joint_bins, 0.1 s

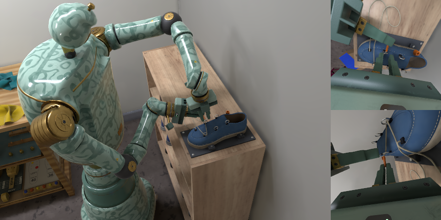R joints 36 -4 -75 91 -17 -92 8, 486 104 94, 97 9 -22, -21 -9 -97, 5. L joints 106 16 -113 90 116 -84 31, 504 65 116, 14 6 -99, 91 40 15, 16. Torso joints 387. Base. Camera 533 -793 1016, -16 69 -70, 99 13 -9

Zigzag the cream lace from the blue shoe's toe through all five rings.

128 126 129 129 129 126 126 0 129 132 127 133 126 129 129 37 128 128 128 128
